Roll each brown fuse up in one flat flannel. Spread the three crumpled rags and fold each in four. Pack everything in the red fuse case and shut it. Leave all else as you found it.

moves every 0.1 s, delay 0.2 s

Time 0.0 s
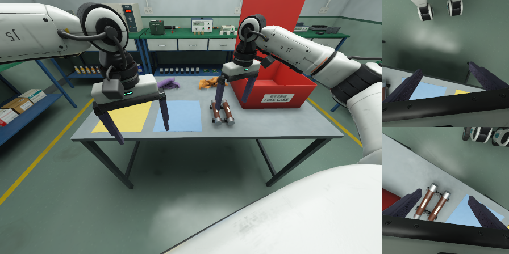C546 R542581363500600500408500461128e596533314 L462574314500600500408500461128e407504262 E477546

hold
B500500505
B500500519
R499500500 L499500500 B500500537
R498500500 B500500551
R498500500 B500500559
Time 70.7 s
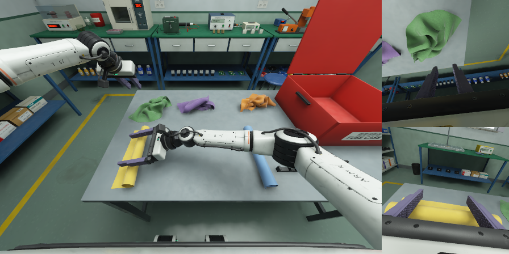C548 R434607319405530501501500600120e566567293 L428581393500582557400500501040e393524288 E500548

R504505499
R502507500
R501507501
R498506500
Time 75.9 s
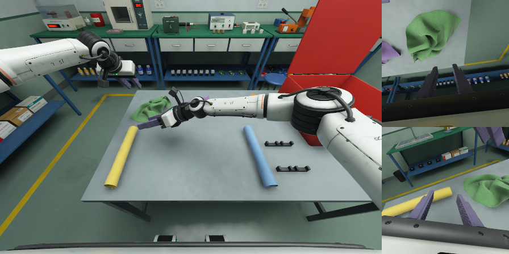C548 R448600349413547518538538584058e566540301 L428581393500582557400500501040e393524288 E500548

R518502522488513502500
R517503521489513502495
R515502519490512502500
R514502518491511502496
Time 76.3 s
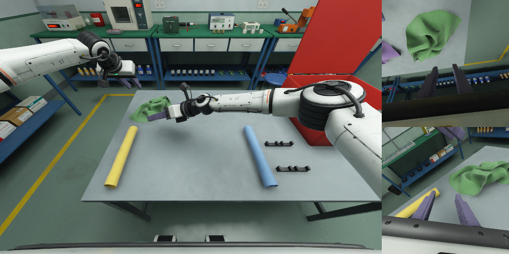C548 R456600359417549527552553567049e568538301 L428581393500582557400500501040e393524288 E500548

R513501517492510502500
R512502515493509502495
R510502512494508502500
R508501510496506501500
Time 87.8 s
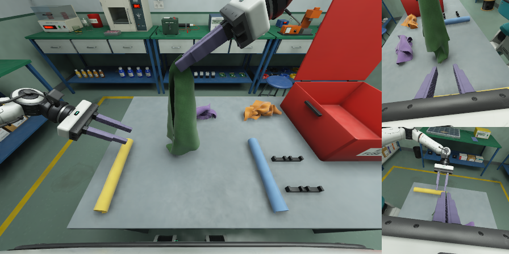C548 R490529327418558500500500600002e602498278 L440590322582557500500500400043e364535252 E500548

hold
hold
hold
hold
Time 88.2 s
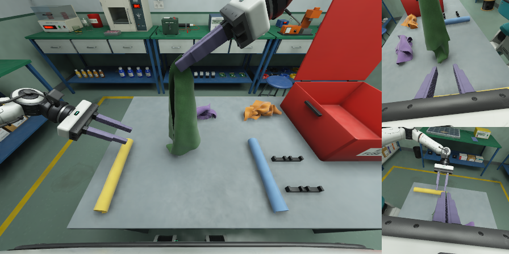C548 R490529327418558500500500600002e602498278 L440590322582557500500500400043e364535252 E500548

hold
hold
hold
hold
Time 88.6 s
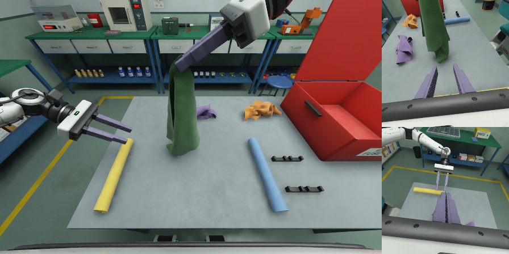C548 R490529327418558500500500600002e602498278 L440590322582557500500500400043e364535252 E500548

hold
hold
hold
hold
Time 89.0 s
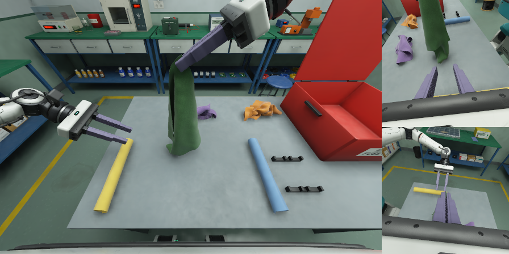C548 R490529327418558500500500600002e602498278 L440590322582557500500500400043e364535252 E500548

hold
hold
hold
hold
hold
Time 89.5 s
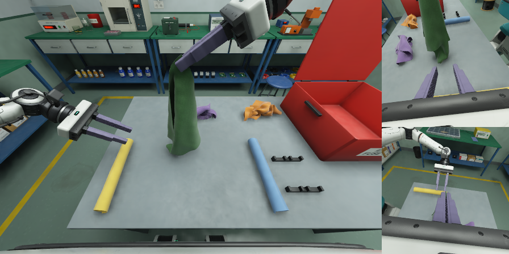C548 R490529327418558500500500600002e602498278 L440590322582557500500500400043e364535252 E500548

hold
hold
hold
hold
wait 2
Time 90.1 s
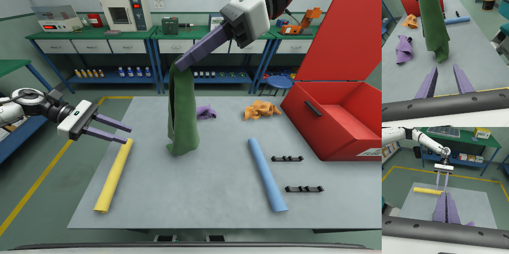C548 R490529327418558500500500600002e602498278 L440590322582557500500500400043e364535252 E500548

hold
hold
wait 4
R501499501500503500500 L504501500501497498500
R501499502500507499500 L509500499502494497500
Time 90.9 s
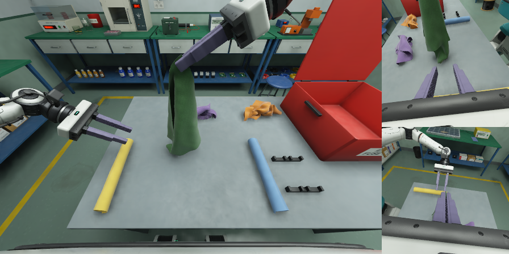C548 R490529327418558500500500600002e602498278 L440590322582557500500500400043e364535252 E500548

R502499502500509498500e502487489 L512499498503492496500
R502499503500510498500 L514499498503491495496
R503499504499511499500 L515500498503490495500
R503499504499511499500 L516500498504489494495
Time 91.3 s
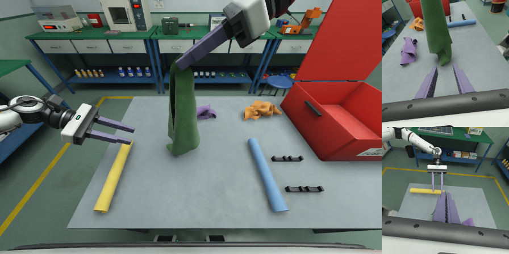C548 R491528328420559510513500599002e603493274 L445590322585552511511504401043e363535246 E500548

R503498504500512499500 L517500498504489494500
R502498503500512499500 L518500498503489494500
R503498504500513499500 L518499498503488493500
R503499505500513499500 L518500498503487492496
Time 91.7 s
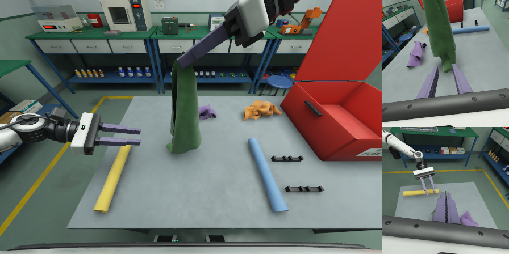C548 R492528330424560523530501595002e603487268 L453590321585544528528507404038e361536240 E500548

R503499504501513499500 L518499498503488492500
R503499504501512500500 L518499499503488493500
R502499503500510500500 L514499499502490494500
R501499502500508500500e493489491 L511500499501492496500
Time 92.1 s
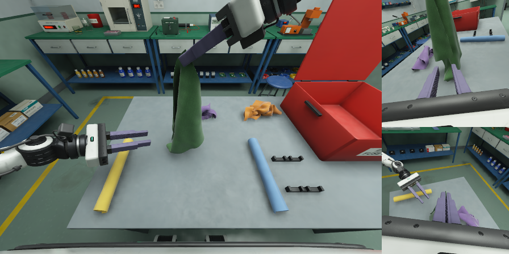C548 R493527332430560538548500588002e600479261 L461590320583532546546507412034e361538237 E500548

R501499503501507500500 L509499500502493496500
R502499502501506500500 L509500499501495496496
R501499501500505501500e496495494 L508501499501496497500
R501500501500504501500 L506500500501496498500
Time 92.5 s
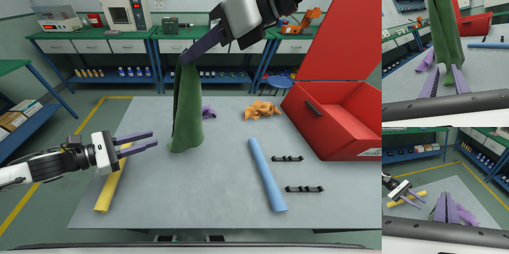C548 R494527333434560546557500582002e597474257 L465590319579527555556505417034e361543236 E500548

R501500502501503500500 L507500499500497498500
R501499501501504500500e496495496 L508499498501497498500
R500499501500504500500e496495496 L504500499501496498500
R501499502501505501500e492491492 L504501500501494497500
